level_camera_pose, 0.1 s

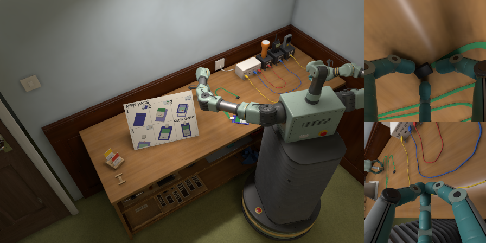R 767 1419 1599, -74 54 39, 48 84 -25, 0, tips 0 -7 147, 6 4 147, -7 4 147. L 48 1562 1579, 0 100 0, -49 0 87, 33, tips 0 25 132, 21 -12 132, -21 -13 132. Base. Camera 1569, -5 75 66, 100 7 0
R692855650426554539548584475000t500500500i500500500m500500500 L512890645500600500451500587033t500500500i500500500m500500500 B500500500

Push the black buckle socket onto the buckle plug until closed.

Rt500503498i495497497m504498497 L512892645500600501452500588033
